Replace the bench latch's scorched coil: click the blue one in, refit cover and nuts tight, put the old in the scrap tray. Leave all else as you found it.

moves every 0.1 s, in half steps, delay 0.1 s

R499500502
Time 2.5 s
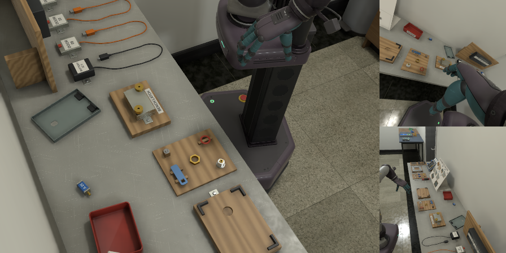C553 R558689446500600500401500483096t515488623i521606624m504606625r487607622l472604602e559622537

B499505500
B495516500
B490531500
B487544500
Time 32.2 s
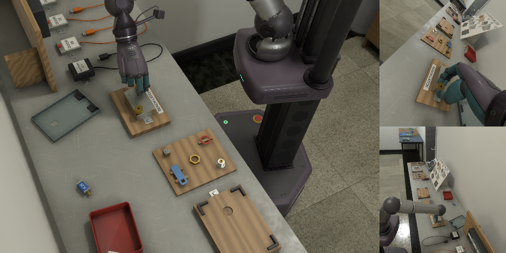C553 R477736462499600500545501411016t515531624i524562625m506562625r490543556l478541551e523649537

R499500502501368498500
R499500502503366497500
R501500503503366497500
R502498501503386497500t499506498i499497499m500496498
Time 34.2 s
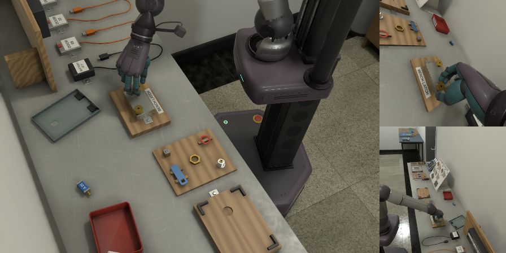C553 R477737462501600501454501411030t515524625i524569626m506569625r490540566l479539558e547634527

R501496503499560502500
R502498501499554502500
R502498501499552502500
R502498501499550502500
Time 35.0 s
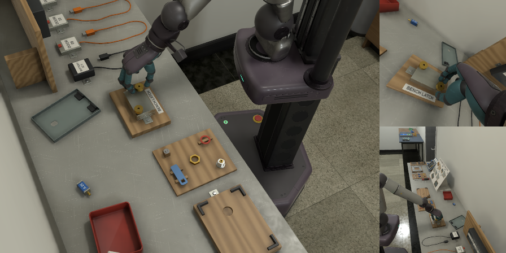C553 R477736462501600500407501463030t515524625i524569626m506569625r490540566l478539560e562629507

R501498503500562500500
R499498502499576502500
R499498502501588503500
R497496501501604503500
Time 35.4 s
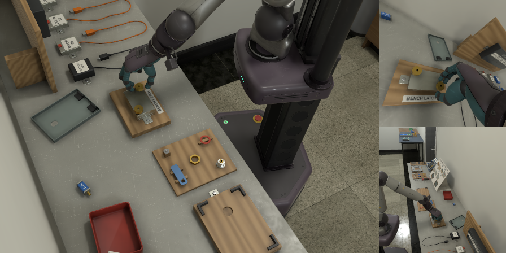C553 R477737462501600500400501498030t515524625i524569626m506569625r490540566l478539560e564630501

R499498502500618500500
R500498500500628500500
R503500499500632500500
R504500500500634500500
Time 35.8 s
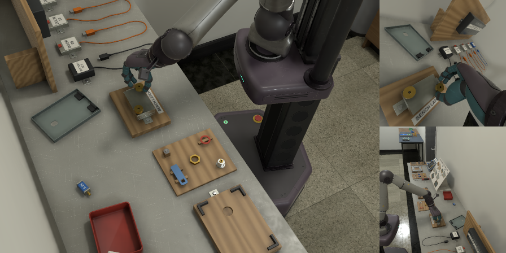C553 R477736462500600500421500561030t515524625i524569626m506569625r490540566l478539560e559633489

R504502501500634500500
R504502501501634498500e425556432
R504502501499634497500t500506500i500493500m501496500
R504502501499634497500
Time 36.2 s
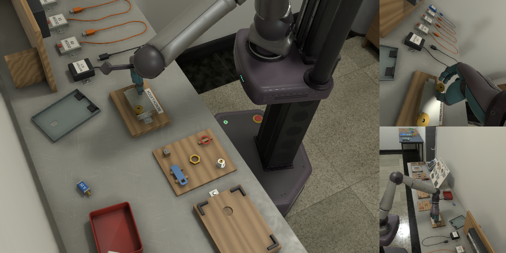C553 R477736462499600501488499599030t515524625i524569626m506569625r490540566l478539560e549641475

R502502501498626499500t500506499i500493499m500495500
R502500501498588499500t501500499m500495500
R502500501496546499500t501505498i500498499m500499499l501500499
Rt501510498i499496499m500498499r500500497l501501498
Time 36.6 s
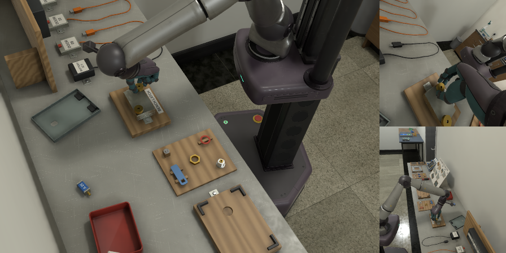C553 R477736462499600502557499582019t514528624i524562625m506564625r490540566l478539560e538650469

Rt502516496i499494498m499496497l501500497
Rt501512497m499496498r500500497l501500497
Rt501509498i499495499m500497499r500500497l501500497
R501500503500476500500t501511497i499494498m500497499r500500497
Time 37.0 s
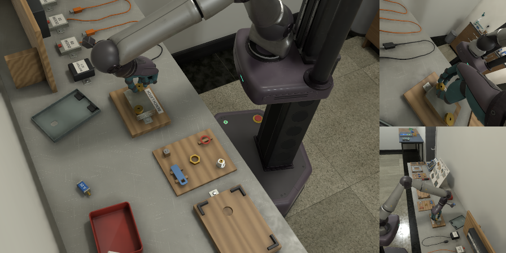C553 R477736461500600500563500578016t515531624i524561625m506563624r490540563l479539557e537650469

R501500503500434500500t501513497m500496499r500500497l500500498
R501498503500396500500r500500497l500500498
R503498503500376500500t501513496i498493498m500495498l500500498
R503498503500368500500r500501497l500501498
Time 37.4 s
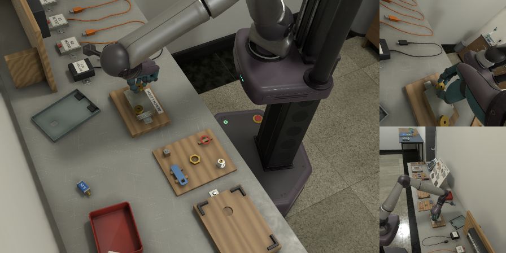C553 R477736461500600500536500593016t515531624i524561625m506563624r490540560l479539554e541647470

R501498503500366500500
R501498503502366501500
R501498503502368501500m500496499r500501499l500501499
R503498503500368500500
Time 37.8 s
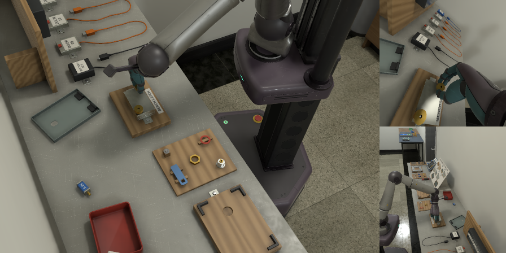C553 R477736461500600500458501591016t515530624i523560625m506562624r490541557l479540552e553638480

R503498503500366500500
R502500505499374502500t499514496i499494498r499501499l500501499
R502500505499388502500
R502500505497402501500
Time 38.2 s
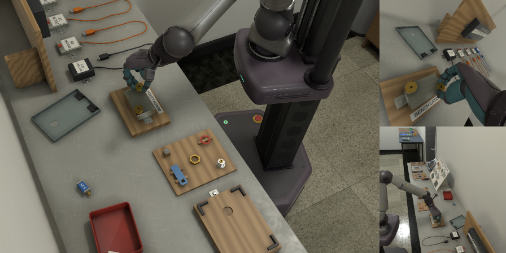C553 R477736461501600500406501534016t515530624i523561625m506562624r490542557l478541551e562631495

R502500505498416499500
R500500504499430502500
R500500504499442502500
R500500506499448502500
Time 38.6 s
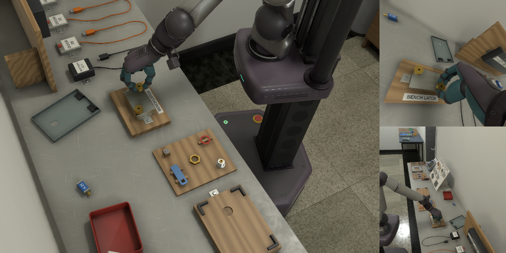C553 R477736461501600500402501481016t515531624i524562625m506563625r490542556l478542551e564629504

R498500506498450499500
R498500506498450499500
R498500506498448499500
R499500504498446499500
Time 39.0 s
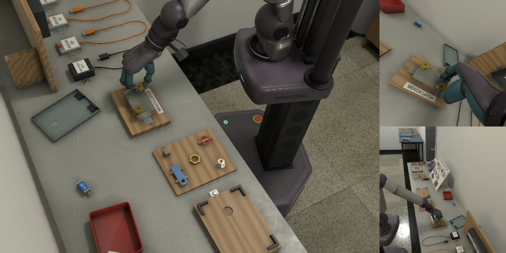C553 R477736461500600501412501452016t515531624i524562625m506563625r490542556l478542551e560629510

R499498504498444499500
R499498504498444499500t499512497i499492498r500501500
R499498504498428499500
R499498504496404499500
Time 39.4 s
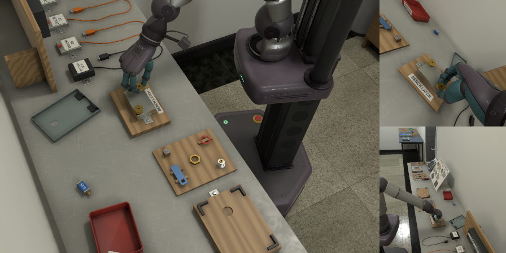C553 R477736461500600501433501426016t514531624i524561625m506563625r490542556l478542551e554631519

R499498504496382499500
R497498503496372499500
R497498503496368499500
R499500504498366499500
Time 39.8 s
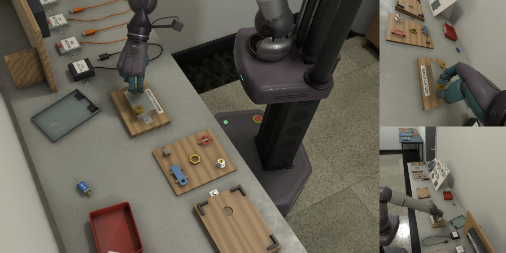C553 R477736461500600501491501400016t514531624i524560625m506563625r490543556l478542551e538638531

R499500504498366499500
R499500502501368498500
R499500502501368498500
R499500502501368498500
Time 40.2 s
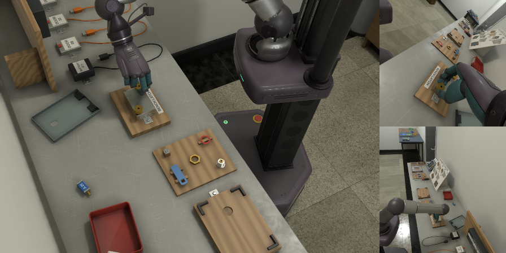C553 R477736462499600500565501424016t514531624i524561625m506563625r490543556l478542551e519652534

R500500500501366498500
R500500500501368498500m501496499
R500500500501394498500t500506498i499497499m500498499
R502500501501436498500t500499500i500501500m499500500
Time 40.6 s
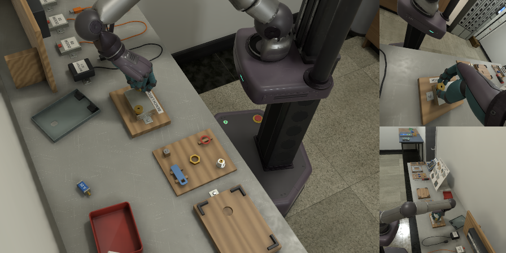C553 R477736462499600500599501484016t514531624i524561625m506563625r490543556l478542551e506662523

R502500501503500499500t500497500i500502500m499502500
R502500501502562501500t499496500i500504500m500505500
R501498503500606500500t500495500i500508500m501507500r500499502l500499502
R500496504500626500500i499508500m501503500r500497504l500499503
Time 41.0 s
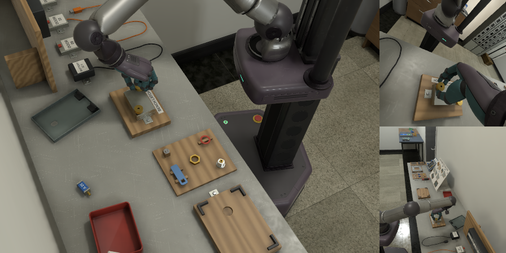C553 R477736461500600500600500507022t514528624i524564625m505565625r490543556l478542551e505664520

R500496504498634499500t501498500i499504500m501501501r500498506l501498506
R501498503498634499500r500499504l501499504
R501498503498636499500i500499500
R501498503498634499500r500500502l500500502
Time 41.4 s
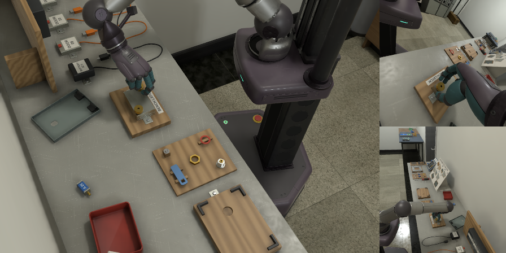C553 R477736462499600501576501436030t514524624i523570625m506569625r490540562l478540556e515655532

R501498503498634499500
R501498503498634499500r500500502
R501498503500636500500r500500502l500500502
R500500504500636500500r500500502
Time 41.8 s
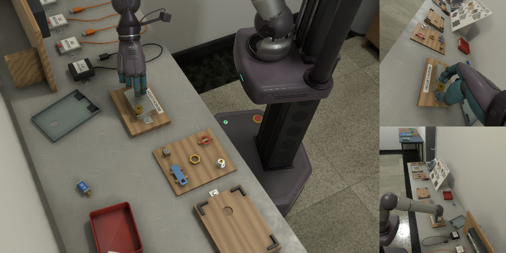C553 R477736461501600500507500400030t514524624i524570625m507569626r490540564l478540558e533641534

R500500504499618502500l501500501
R501498503499594502500r500500501l501499501
R501498503499572502500
R502496501501562503500
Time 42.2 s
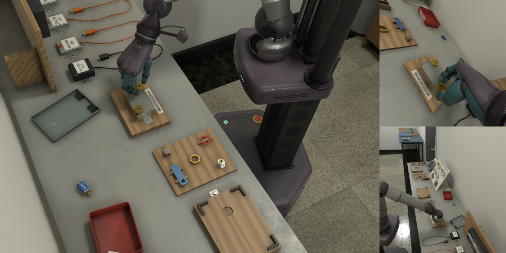C553 R477736462501600500439501420030t514524624i524570625m507569626r490540566l479540559e551632522

R502496501501558503500
R502496501499554502500
R502496501499552502500
R502498501500550500500
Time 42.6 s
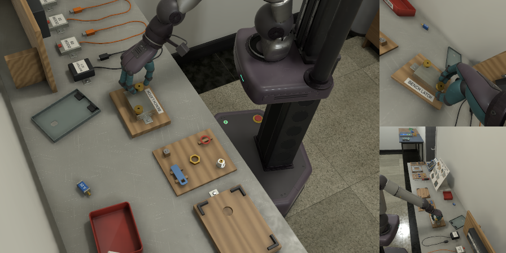C553 R477736462500600501415501447030t514524624i524570625m507569626r490540566l479539560e559629512

R502498501500550500500
R499498502500550500500
R499498502499558502500
R499498502499570502500
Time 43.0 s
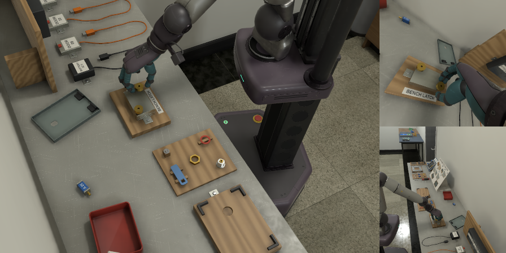C553 R477736462501600500403501474030t514524624i524570625m507569626r490540566l479539560e563629505

R500496500499580502500
R500496500501594503500
R499498502502610501500e472518435
R500498500500624500500
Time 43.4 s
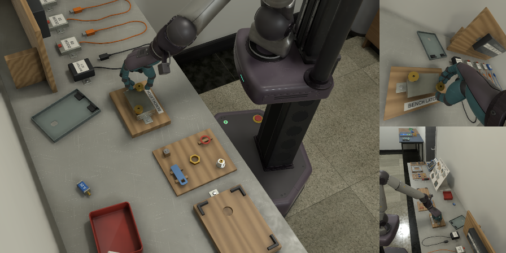C553 R477736462501600500402501519030t514524624i524570625m507569626r490540566l479539560e563630497

R502500501500630500500
R504500500500632500500
R504500500500634500500
R504500501500634500500
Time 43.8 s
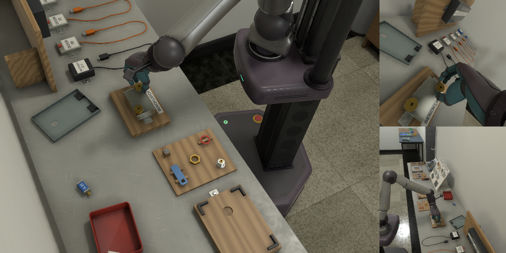C553 R477736462500600500442500581030t514524624i524570625m507569626r490540566l479539560e556636483

R504502501499634497500
R502502501499634497500t501505500i500495500m500494500
R502502501499634497500
R502502501499608497500t500505500i500495500m500494500
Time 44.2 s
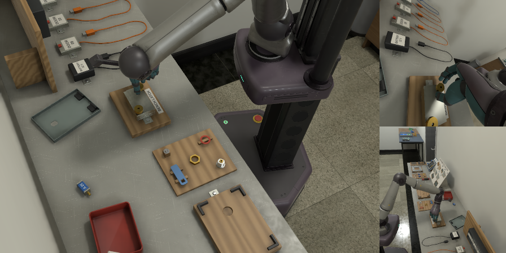C553 R477736462499600501519500598028t515525624i524569625m507568626r490540566l479539560e545645471

R502500501498566499500t500505500i500495500
R502500501496528499500t500503499i500498500m500497499
Rt502508498i500497499m499495498r500500498l500500498
Rt502513496i499495498m499492496r500500497l501500497
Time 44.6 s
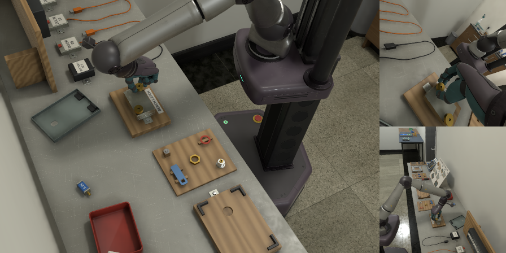C553 R477736462499600501562500578019t515529625i524563626m507564626r490540566l479539560e538651468

hold
R501498503500492500500t502514496i499494498m500492497r500500497l501501497
R501498503500456500500t501509498i499496499m500494498r500500497
R501498503500414500500l500500498
